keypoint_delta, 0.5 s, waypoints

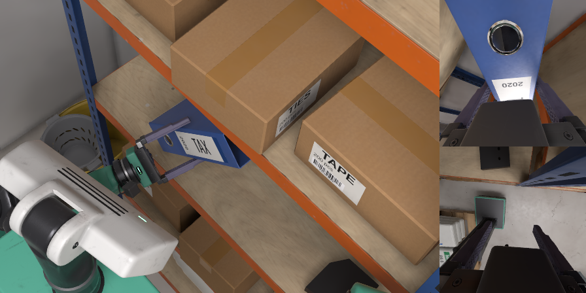R 219 1070 237, 0 100 0, 68 0 -74, 80. L -15 1192 697, 89 -26 38, -44 -71 55, 78. Camera 2280, 3 87 50, 100 -3 0

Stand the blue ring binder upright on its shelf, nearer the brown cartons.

R499500500501500500501500500 L466493596456512544482423526
